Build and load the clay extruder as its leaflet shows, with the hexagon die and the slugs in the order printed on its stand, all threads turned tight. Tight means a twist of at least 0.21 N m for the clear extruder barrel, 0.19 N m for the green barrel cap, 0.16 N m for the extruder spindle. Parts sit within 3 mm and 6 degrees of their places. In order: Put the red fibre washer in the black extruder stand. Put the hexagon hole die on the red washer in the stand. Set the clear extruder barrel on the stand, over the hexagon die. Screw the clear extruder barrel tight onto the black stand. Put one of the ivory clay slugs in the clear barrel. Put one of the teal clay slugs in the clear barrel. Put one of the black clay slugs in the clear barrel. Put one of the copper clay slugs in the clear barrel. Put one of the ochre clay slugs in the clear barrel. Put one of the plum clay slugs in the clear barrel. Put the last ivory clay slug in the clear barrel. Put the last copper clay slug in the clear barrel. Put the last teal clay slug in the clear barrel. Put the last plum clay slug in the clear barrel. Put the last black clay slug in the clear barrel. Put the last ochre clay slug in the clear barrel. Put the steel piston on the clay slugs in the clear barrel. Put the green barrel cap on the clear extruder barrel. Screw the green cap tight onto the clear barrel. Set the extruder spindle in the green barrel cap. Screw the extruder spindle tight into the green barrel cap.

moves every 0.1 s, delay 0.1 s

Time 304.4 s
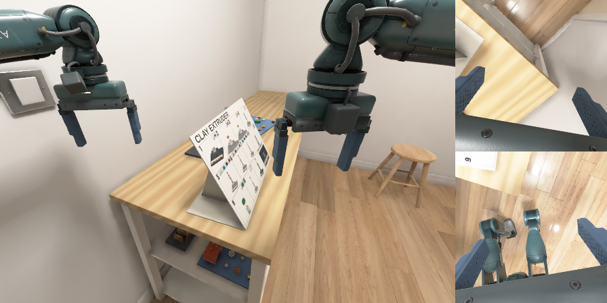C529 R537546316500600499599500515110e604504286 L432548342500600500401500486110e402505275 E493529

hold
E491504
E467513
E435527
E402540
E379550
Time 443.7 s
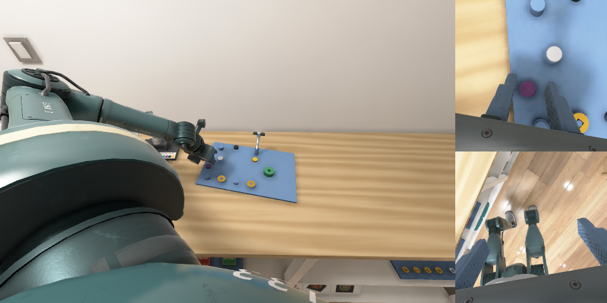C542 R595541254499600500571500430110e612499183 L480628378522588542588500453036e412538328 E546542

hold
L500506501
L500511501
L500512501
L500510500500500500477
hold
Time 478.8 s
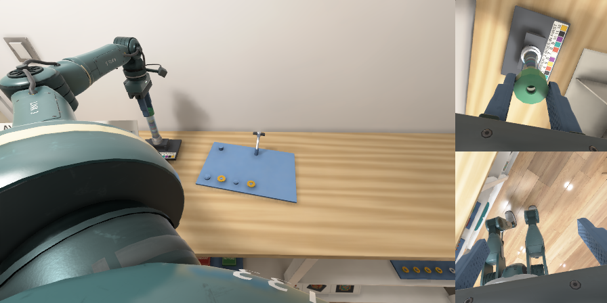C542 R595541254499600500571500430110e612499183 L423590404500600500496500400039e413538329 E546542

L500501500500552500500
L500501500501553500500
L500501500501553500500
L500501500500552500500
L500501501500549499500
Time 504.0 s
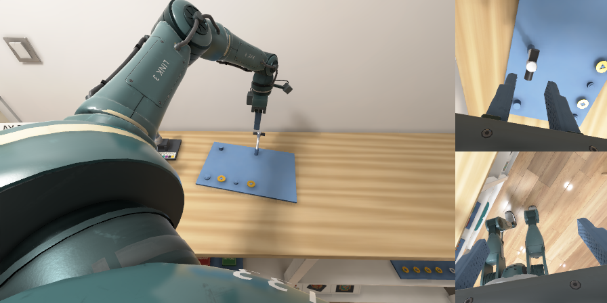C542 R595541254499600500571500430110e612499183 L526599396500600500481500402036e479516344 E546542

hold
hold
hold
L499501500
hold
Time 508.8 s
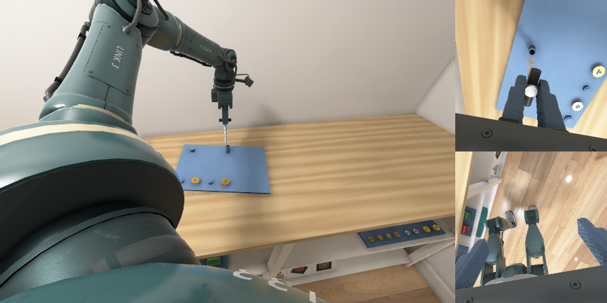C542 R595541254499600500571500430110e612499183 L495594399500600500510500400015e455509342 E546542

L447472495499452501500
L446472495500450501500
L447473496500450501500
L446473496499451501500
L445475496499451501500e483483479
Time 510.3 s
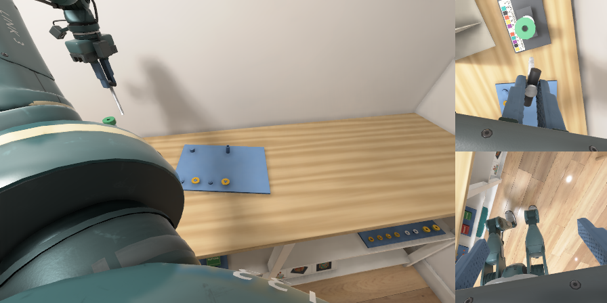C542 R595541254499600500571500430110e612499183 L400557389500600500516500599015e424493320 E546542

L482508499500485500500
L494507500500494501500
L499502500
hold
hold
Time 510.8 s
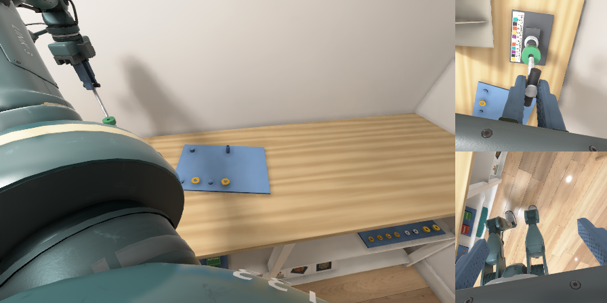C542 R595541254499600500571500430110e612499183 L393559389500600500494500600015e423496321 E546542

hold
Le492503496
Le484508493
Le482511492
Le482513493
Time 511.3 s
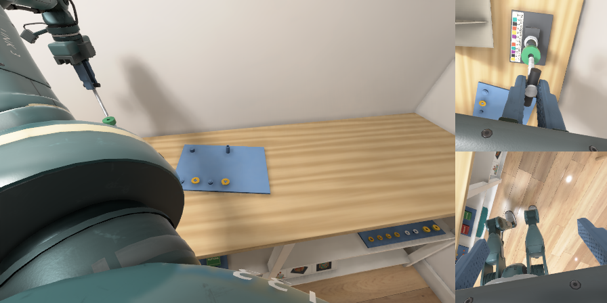C542 R595541254499600500571500430110e612499183 L393559389500600500494500600015e420497319 E546542

Le483514494
Le484516495
Le485518496
L501500500e486519497
Le487520498
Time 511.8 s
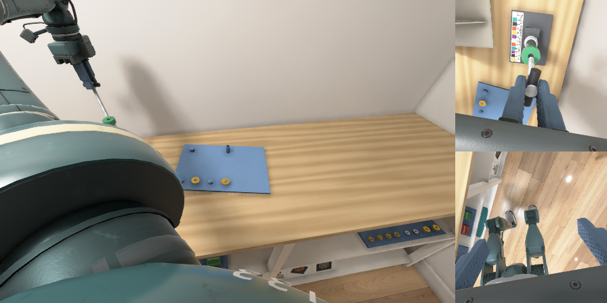C542 R595541254499600500571500430110e612499183 L393559389500600500494500600015e409508315 E546542

Le489521500
L500500500e492521501
Le494520502
hold
hold
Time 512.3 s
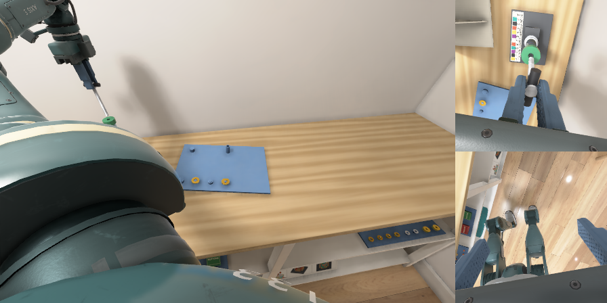C542 R595541254499600500571500430110e612499183 L393559389500600500494500600015e405517316 E546542

hold
L500504500
L500508499
L500508499
L499505500
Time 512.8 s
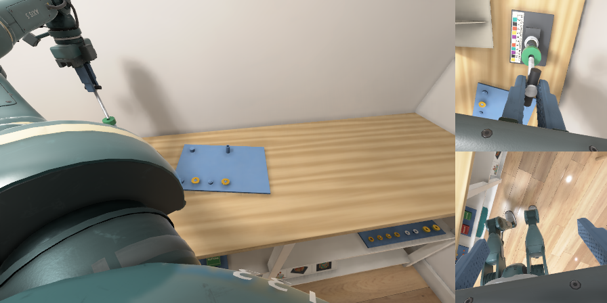C542 R595541254499600500571500430110e612499183 L393562388500600500494500600015e404518315 E546542

L500504500
L500504500
hold
hold
hold
L501501500500522500500e498506500
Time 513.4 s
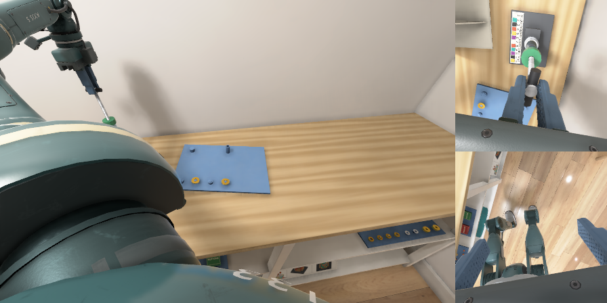C542 R595541254499600500571500430110e612499183 L392563388500600500494500600015e404518315 E546542

L501502500501544500500
L500502501501551500500
L500502501500551500500
L501502500500551500500
L500502500501551499500
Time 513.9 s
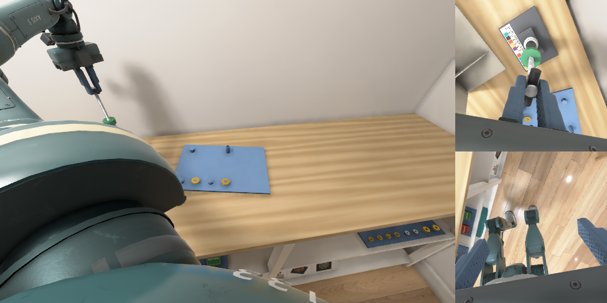C542 R595542254499600500571500430110e612499183 L392563388500600500561500579015e403520315 E546542

L500502500500551499500
L501501500500551500500
L501501500500551500500
L500501500500551499500e500504500
L500501500501551499500
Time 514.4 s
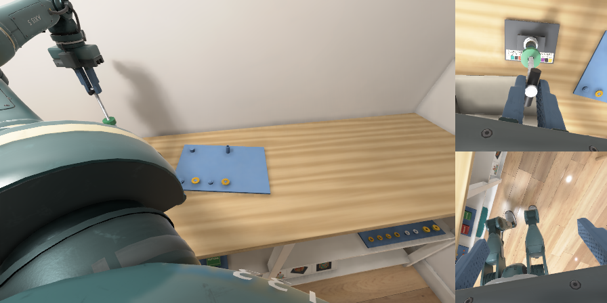C542 R595541254499600500571500430110e612499183 L393564388499600500599500484015e403521315 E546542

L500501500501550499500
L500501500500550500500
L500501500500551500500
L500501500500551500500e499505500
L500501500500551500500
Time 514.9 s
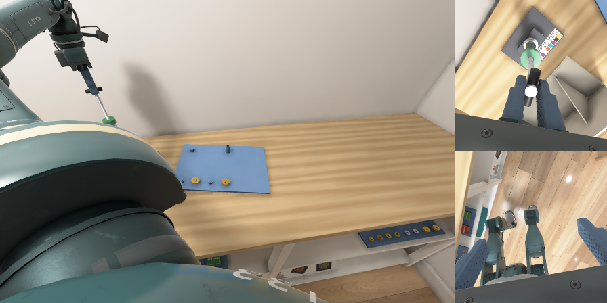C542 R595541254499600500571500430110e612499183 L392563388500600500542500409015e403522315 E546542

L500501500500551499500
L500501500500550499500
L500501500500551500500
L500501500501551500500
L499501500501551499500
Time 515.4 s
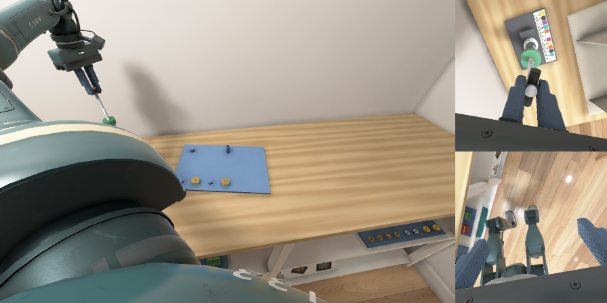C542 R595541254499600500571500430110e612499183 L392564388500600500448500415015e403522315 E546542

L499501501500547500500
L500501501500529500500
hold
hold
L500501500500500500500
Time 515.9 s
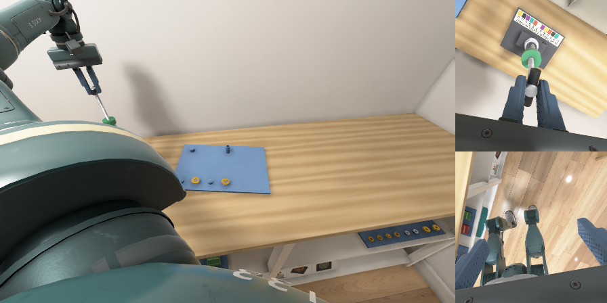C542 R595541254499600500571500430110e612499183 L392564388500600500411500454015e403523315 E546542

L500501500500500500540
L499501500500500500540
L499501500500500500540
L500500501500500500532
hold
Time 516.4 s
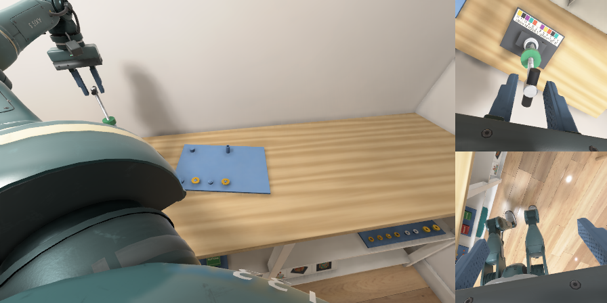C542 R595541254499600500571500430110e612499183 L392564388500600500411500455037e403523315 E546542

hold
hold
hold
L500500499500496500500e499503499
L500500499500477500500e499502500
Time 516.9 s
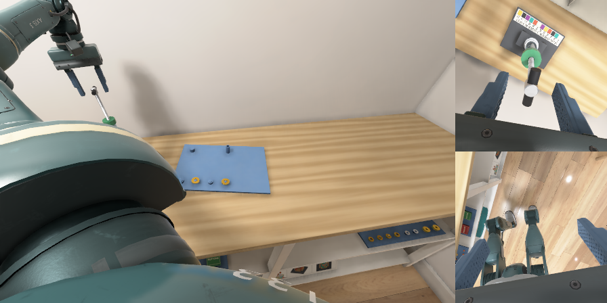C542 R595541254499600500571500430110e612499183 L392564388500600500412500452056e403523315 E546542

L500500500500458500500
L500500500500450500500
L500500500500449500500
L500500500500448500500
L500500500500448500500e499502500
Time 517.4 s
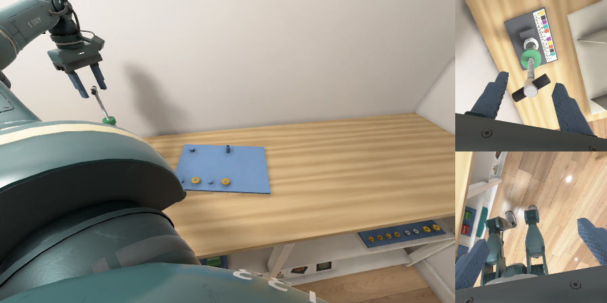C542 R595541254499600500571500430110e612499183 L392564388500600500474500404056e403522315 E546542

L501500500499448500500
L501501500499448500500
L500500500500448500500
L500499500500449500500
L500500500500449500500
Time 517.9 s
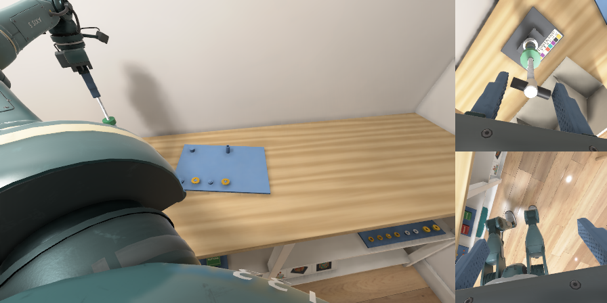C542 R595541254499600500571500430110e612499183 L392564388500600500567500426056e403522315 E546542

L501501500500448500500
L500500500500448500500e499502500
L500500501500448500500
L500500501499448500500
L500500500499448500500
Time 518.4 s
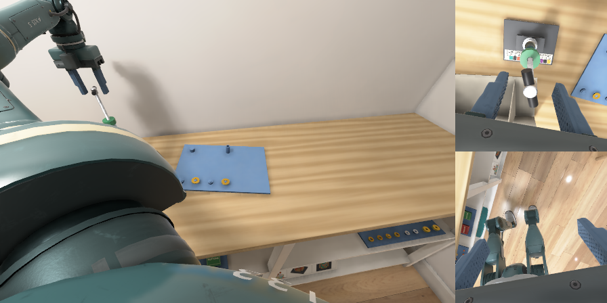C542 R595541254499600500571500430110e612499183 L393564388500600500599500516056e403522315 E546542

L500500500500449500500
L500500500500449500500
L500500500499448500500
L500500500499448500500
L499500500500448500500e500498500
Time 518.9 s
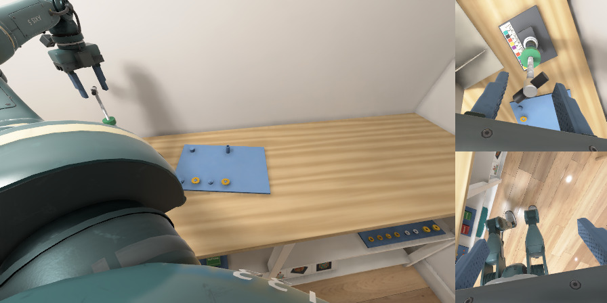C542 R595541254499600500571500430110e612499183 L393564388500600500540500592056e404520315 E546542

L499500500500448500500
L500500500499448500500
L500500500499449500500
L500500500500449500500e499500500
L500500500500448500500
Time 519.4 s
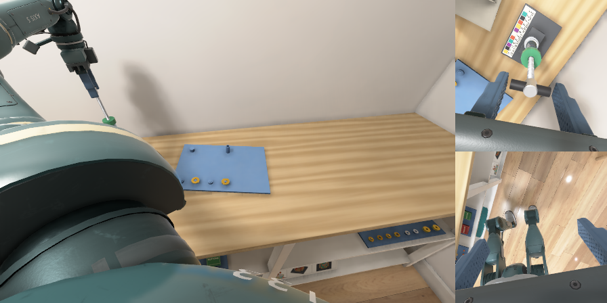C542 R595541254499600500571500430110e612499183 L392564388500600500437500578056e404518315 E546542

L500500500499448500500
L499500500499452500500
L500500500500470500500
hold
L500500500500499500500
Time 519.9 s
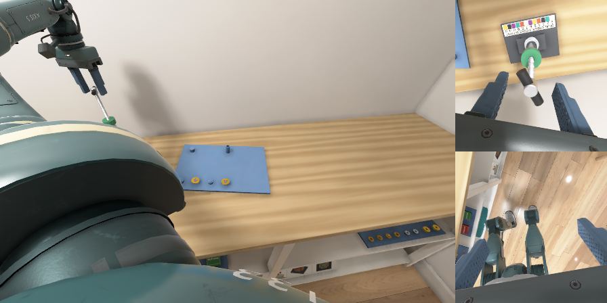C542 R595541254499600500571500430110e612499183 L392564388500600500402500522056e404517315 E546542

L500500500500500500460
L500500500500500500460
L500500500500500500460
L500500500500501500460
L500500500500501500464
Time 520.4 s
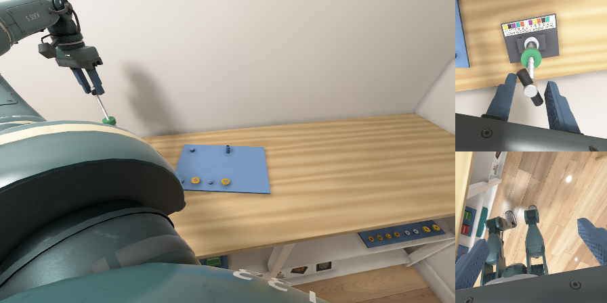C542 R595541254499600500571500430110e612499183 L392564388500600500402500522032e404517315 E546542

L500500500500500500500
hold
hold
L500500500500503500500
L500500500500522500500
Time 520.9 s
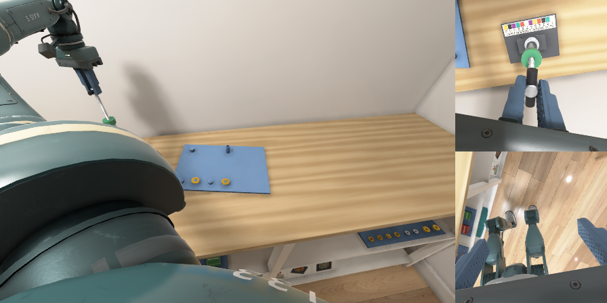C542 R595541254499600500571500430110e612499183 L392564388500600500403500524015e404516315 E546542

L500500500500542500500
L500500500500550500500
L500500500501552500500
L500500500501552500500e497507500
L500500501500552500500
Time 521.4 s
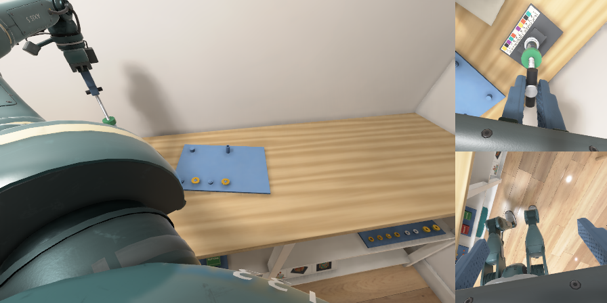C542 R595541254499600500571500430110e612499183 L392564388500600500460500591015e404519315 E546542

L500500501500552500500
L500500500501552499500
L500500500501551499500
L501500501501551500500
L500500501501552500500
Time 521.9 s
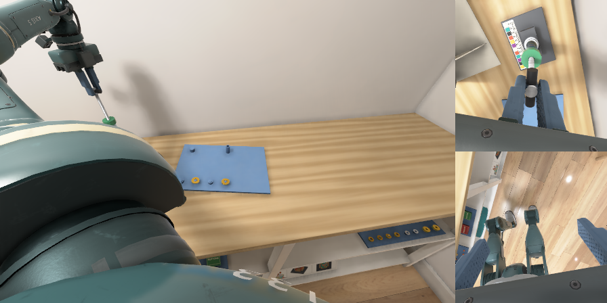C542 R595541254499600500571500430110e612499183 L392564388500600500546500589015e404520315 E546542

L500500500501552499500
L500500500501552499500
L501500500501552500500e498504500
L501500500501552499500
L500500501500552499500
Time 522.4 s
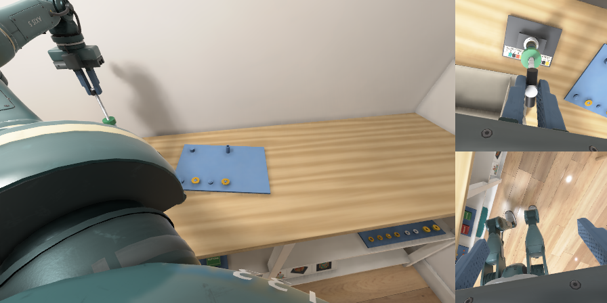C542 R595541254499600500571500430110e612499183 L392564388499600500600501510015e403521315 E546542

L501500500500552499500
L501500500501552499500
L500500500501552499500
L500500500500552499500
L500500500500552499500e500504501
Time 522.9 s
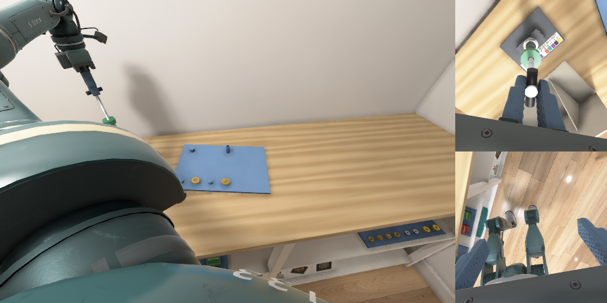C542 R595541254499600500571500430110e612499183 L392564388500600500554500416015e403521315 E546542

L500500500501552499500
L500500500501551499500
L500500500500551500500
L500500500500552500500
L500500500500552500500e499506500
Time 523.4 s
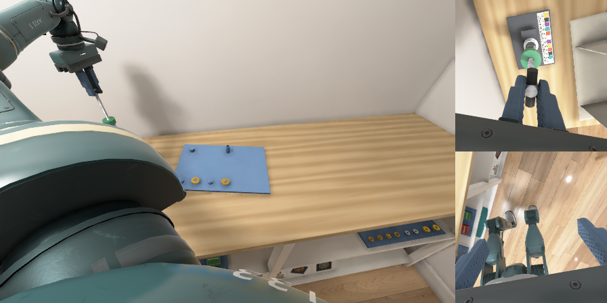C542 R595541254499600500571500430110e612499183 L392565388500600500468500405015e403522315 E546542

L500500500501552500500
L500500500500548499500
L500500500500530500500
L500500500
hold
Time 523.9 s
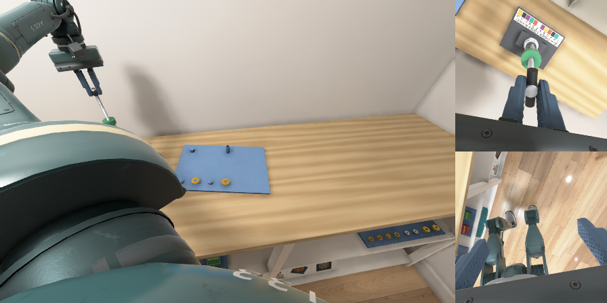C542 R595542254499600500571500430110e612499183 L392565388500600500411500454015e402524315 E546542

hold
L500500500500500500540
L500500500500500500540
L500500500500500500538
hold
hold
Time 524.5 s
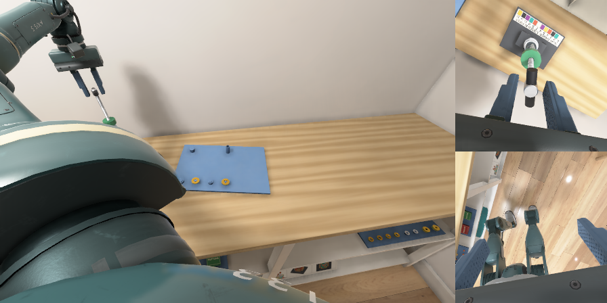C542 R595542254499600500571500430110e612499183 L392565388500600500411500454036e403524315 E546542

hold
hold
hold
L500500500500496500500
L500500500500478500500
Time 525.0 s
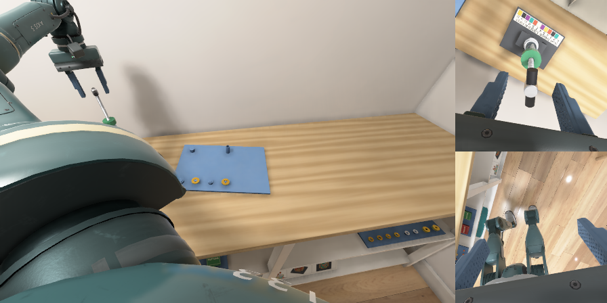C542 R595542254499600500571500430110e612499183 L392565388500600500411500454056e403524315 E546542

L500500500500459500500
L500500500500450500500
L500500500500448500500
L500500500500448500500
L500500500500448500500e500501500
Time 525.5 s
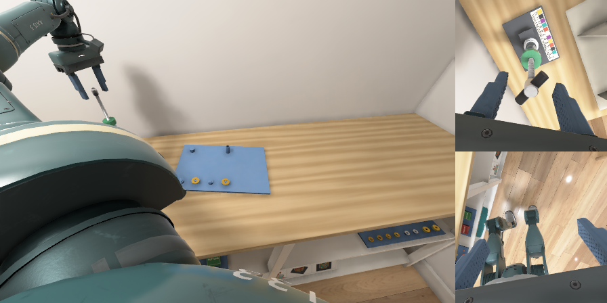C542 R595542254499600500571500430110e612499183 L392565388500600500474500403056e403522315 E546542

L501500500500448500500
L501500500500448500500
L500500500499449500500
L500500500499449500500
L501500500500448500500e499500499
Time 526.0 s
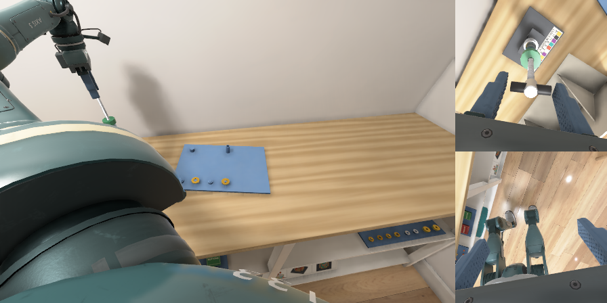C542 R595541254499600500571500430110e612499183 L393565388500600500567500426056e403521315 E546542

L500500500500448500500
L500500500500448500500
L500500500500448500500
L500500500500448500500
L500500501499449500500e502500501
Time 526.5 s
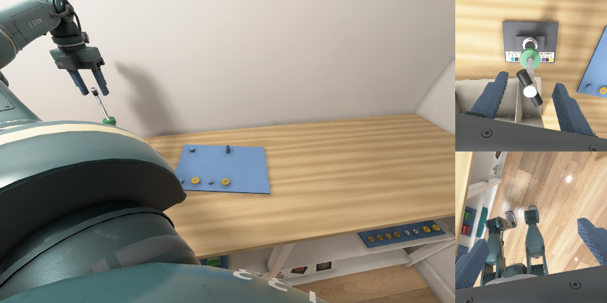C542 R595541254499600500571500430110e612499183 L393565388500600500600500507056e403521315 E546542

L500500501499449500500
L500500500500448500500
L499499500500448500500
L499500500499448500500e501500501
L500501500499448500500
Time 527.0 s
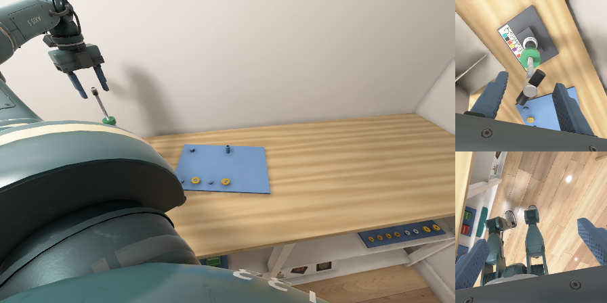C542 R595541254499600500571500430110e612499183 L392565388500600500540500592056e404520315 E546542

L500500500500448500500
L499499500500448501500
L500500500499449500500e501500501
L500501500499449500500
L500501500500448500500
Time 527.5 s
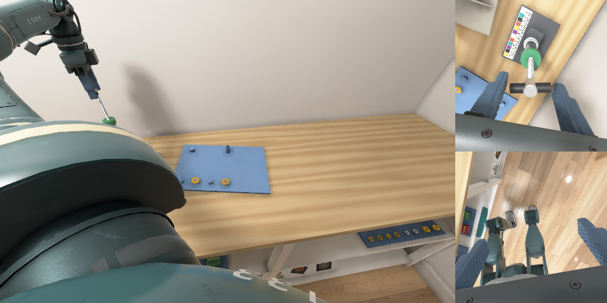C542 R595541254499600500571500430110e612499183 L392565388500600500445500583056e404519315 E546542

L500500499500448500500
L500499500500452500500
L499500500499470500500
L500500500
L500500500500499500500
